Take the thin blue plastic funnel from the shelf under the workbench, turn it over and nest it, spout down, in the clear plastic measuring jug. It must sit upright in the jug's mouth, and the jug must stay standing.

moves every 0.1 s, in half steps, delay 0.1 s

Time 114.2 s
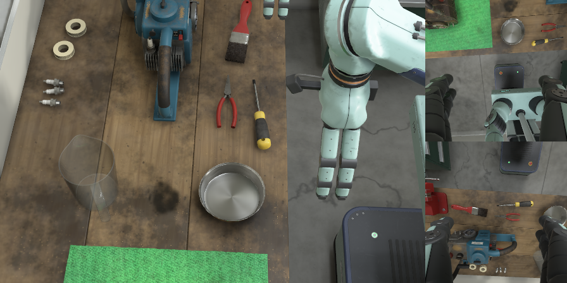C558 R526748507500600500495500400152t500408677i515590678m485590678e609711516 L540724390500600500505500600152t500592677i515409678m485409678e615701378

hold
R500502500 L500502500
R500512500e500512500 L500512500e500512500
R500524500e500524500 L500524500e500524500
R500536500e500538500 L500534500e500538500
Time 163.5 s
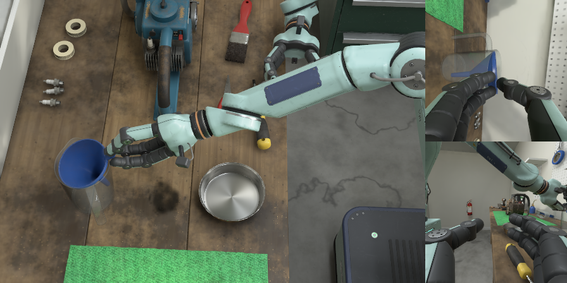C558 R540805479486488402401503513045t500465677i515533678m485533678e597739559 L442793426406532486469405490000t500512677i515489678m485489678e585729432

Lt500500499
hold
Lt500501499i500501500
Lt500501500
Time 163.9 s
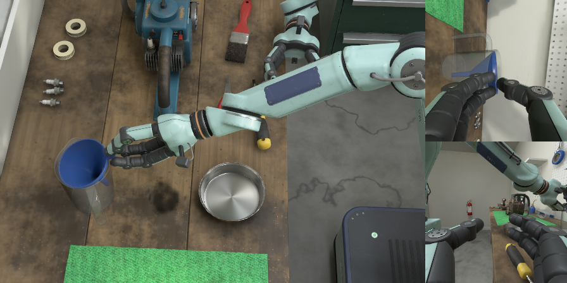C558 R540805479486488402401503513045t500465677i515533678m485533678e597739559 L442794426406532486469405490001t500512676i515489678m485489678e585729432

Lt500500501
hold
hold
Lt500499500
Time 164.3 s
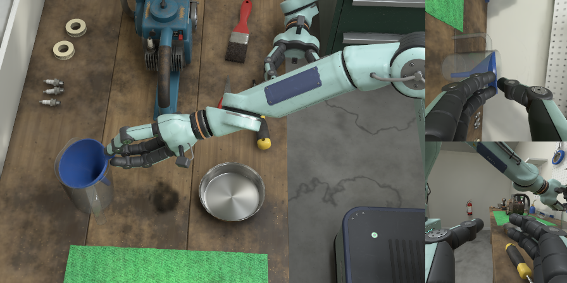C558 R540805479486488402401503513045t500465677i515533678m485533678e597739559 L442793426406532486469405490001t500513677i515490678m485489678e585729432

Lt500498500
Lt500498499
Lt500497499
hold
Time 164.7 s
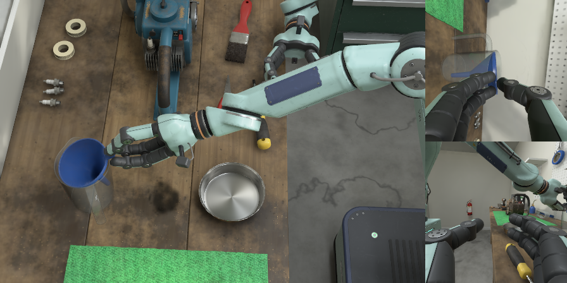C558 R540805479486488402401503513045t500465677i515533678m485533678e597739559 L442793426406532486469405490000t500512677i515490678m485489678e585729432

Lt500495497i500503498m500503498
Lt500495497i500504498m500504498
Lt500495497i500505498m500505498
Li500505498m500506498
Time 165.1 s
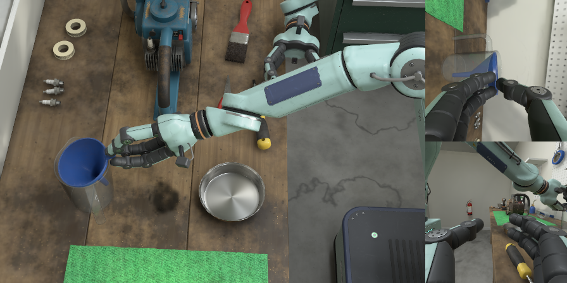C558 R540805479486488402401503513045t500465677i515533678m485533678e597739559 L442794426406532486469405490000t500510676i515490677m485490677e585729432

Lt500495498
Lt500494498i500505498
hold
hold
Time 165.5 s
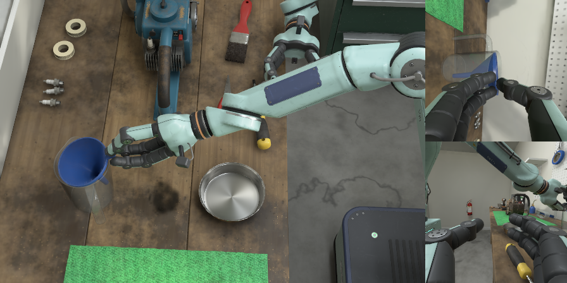C558 R540805479486488402401503513045t500465677i515533678m485533678e597739559 L442794426406532486469405490000t500511676i515491677m485491677e585729432

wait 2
L500498498
L500496498
L500492498
L500490498
L500488498
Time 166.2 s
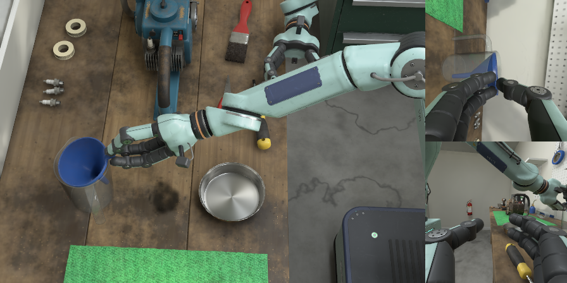C558 R540805479486488402401503513045t500465677i515533678m485533678e597739559 L442793426406532486469405490000t500511676i515491677m485491677e585728432

L500488498
L500490500
hold
hold
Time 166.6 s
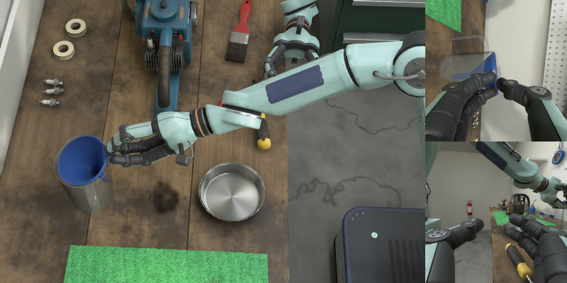C558 R540805479486488402401503513045t500465677i515533678m485533678e597739559 L442790426406532486469405490000t500511676i515491677m485491677e586727432

hold
L500496498500500502500
L500494498499500506500
L503496497495500511500
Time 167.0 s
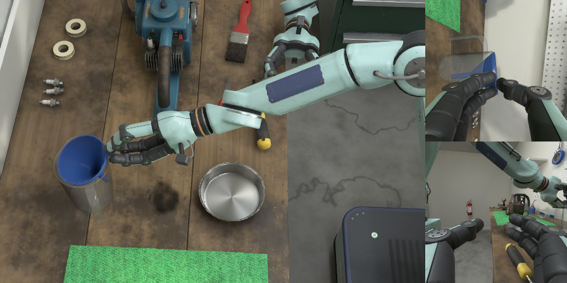C558 R540805479486488402401503513045t500465677i515533678m485533678e597739559 L442790426406530486471405490000t500511676i515491677m485491677e586727431

L502500498495500515500
L502504500491500521500
L502506500491500525500
L504512501491500525500
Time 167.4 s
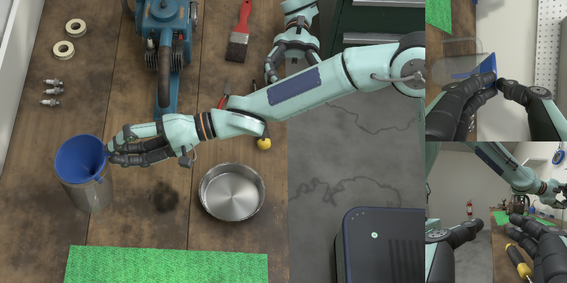C558 R540805479486488402401503513045t500465677i515533678m485533678e597739559 L442790425403517484484401496000t500511676i515491677m485491677e585730434

L502512500491500523500
L502512500492500519500
L500508500495500513500
L502504500498500508500
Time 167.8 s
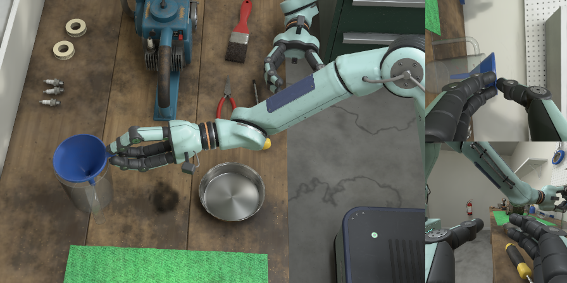C558 R540805479486488402401503513045t500465677i515533678m485533678e597739559 L443792426401503484497400501000t500511676i515491677m485491677e584738439

L500502498
hold
hold
hold
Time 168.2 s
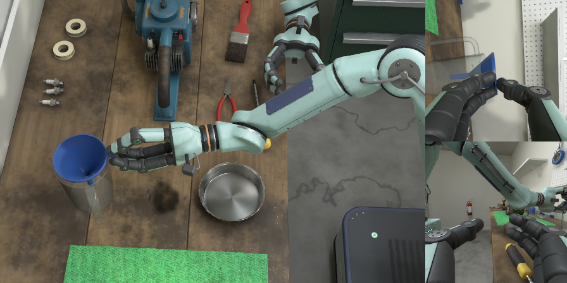C558 R540805479486488402401503513045t500465677i515533678m485533678e597739559 L443792425401502484498400501000t500511676i515491677m485491677e583739439

L500510502500500502500
L497520503499500506500
L498522502
L500516500497500503500
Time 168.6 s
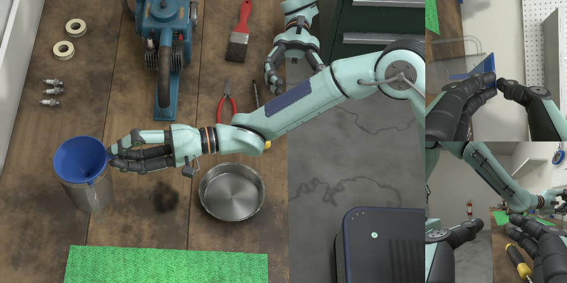C558 R539805479486488402401503513045t500465677i515533678m485533678e597739559 L442795426401499484500400502000t500511676i515491677m485491677e582743440

L502510500
L500508500
L498504500
L500504500
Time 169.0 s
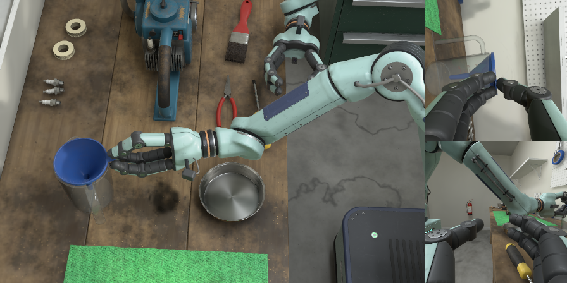C558 R540805479486488402401503513045t500465677i515533678m485533678e597739559 L442797426401498484501400503000t500511676i515491677m485491677e582745441

hold
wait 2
L500500500502500500500
hold
L498500502
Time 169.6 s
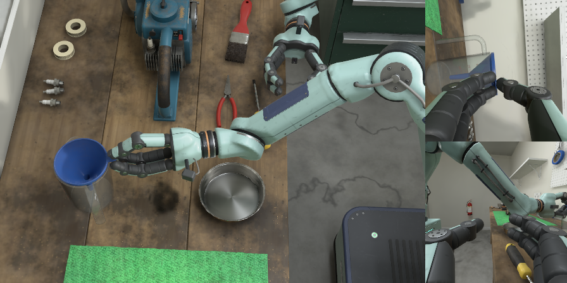C558 R540805479486488402401503513045t500465677i515533678m485533678e597739559 L442797426401498484501400502000t500511676i515491677m485491677e582745441

hold
hold
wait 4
Lt500503500i500497500m500497500
hold
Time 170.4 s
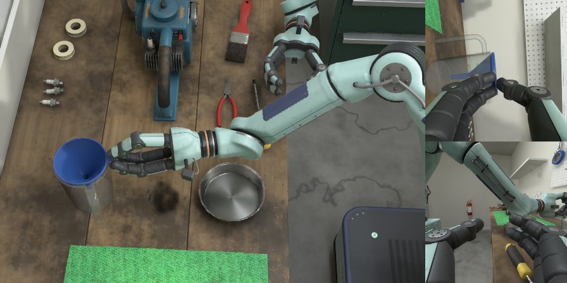C558 R540805479486488402401503513045t500465677i515533678m485533678e597739559 L442798426401498484501400502000t500511676i515491677m485491677e581745441

hold
Lt500503500i500497500m500497500
Lt500502500
Lt500501500i500499500
